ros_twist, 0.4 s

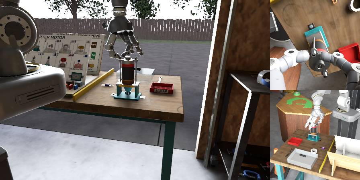R 498 -26 190, 0 0 -100, 99 -10 0, 22, tips 0 -24 158, 30 124 157, 0 21 160, -30 120 161. Base. Camera -167 -529 329, 79 50 -34, 54 -84 1

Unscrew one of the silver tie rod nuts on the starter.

twist: {linear: {x: 0.000, y: 0.000, z: 0.000}, angular: {x: 0.00, y: 0.00, z: 0.00}}
gripper: {position: 0.011}
thumb: {thumb_x: 0.000, thumb_y: 0.014, thumb_z: 0.002}
index: {index_x: 0.000, index_y: 0.000, index_z: 0.000}
middle: {middle_x: 0.000, middle_y: -0.013, middle_z: -0.001}
ring: {ring_x: 0.000, ring_y: 0.004, ring_z: -0.003}
cmd_vel: {linear: {x: 0.000, y: 0.000}, angular: {z: 0.000}}
